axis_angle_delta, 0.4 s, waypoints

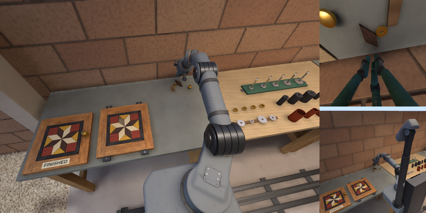R 852 -136 49, 53 4 -85, -48 84 -26, 16. Base. Head -10 52. Camera 14 156 768, 61 -11 -79, -17 -99 0

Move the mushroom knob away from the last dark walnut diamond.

position: -1.4 -0.6 0.8; rotation: -0.59 0.47 0.66 4.3; gripper: 4.2
base: 0.0 0.0 0.0
head: -0.1 -0.1
